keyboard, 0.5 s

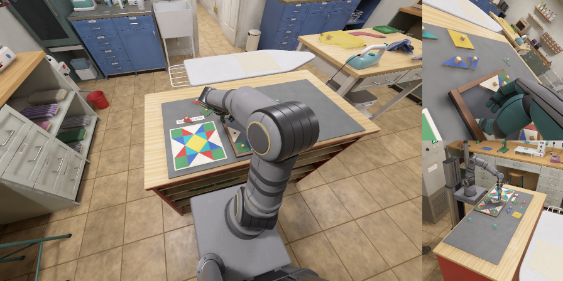R 79 505 480, 0 100 3, 86 -2 51, 21, tips 13 23 104, 18 56 105, 3 56 106. Base. Head -14 54. Camera 574, 0 81 58, 100 0 0

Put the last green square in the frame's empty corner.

> a57 f2 w66 k1 q20 l1
